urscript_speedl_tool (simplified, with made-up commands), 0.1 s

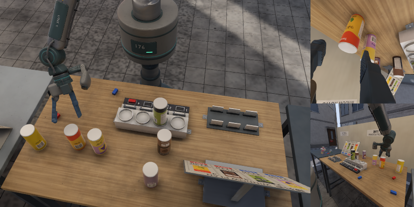R -328 848 554, 28 76 -59, 90 0 43, 78. Base. Camera 1017, -1 81 58, 100 1 0

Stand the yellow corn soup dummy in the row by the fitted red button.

speedl(in_tool([0.002, -0.008, -0.001, 0.00, 0.00, 0.00]), a=5)
rq_move(33)
set_base([0.000, 0.000, 0.00])
